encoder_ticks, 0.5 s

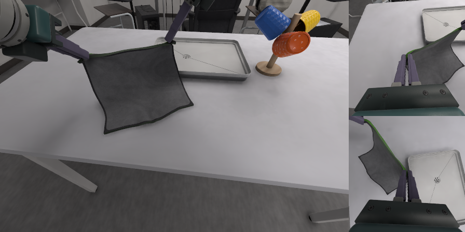R joints 65 56 -74 71 -89 52 -23, 483 -289 147, 44 29 -85, 54 -84 -1, 4. L joints 56 -4 -54 49 -140 44 1, 532 -76 145, 56 -47 -68, -64 -77 0, 5. Torso joints 567. Camera 161 -48 298, 51 -40 -76, -62 -79 0
2791,2682,1212,2855,1033,2639,1783,4,2682,2007,1431,2606,450,2546,2062,5,567

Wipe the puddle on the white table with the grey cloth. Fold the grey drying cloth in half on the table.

2767,2657,1212,2810,1040,2613,1751,5,2682,1976,1429,2514,470,2483,2020,7,567
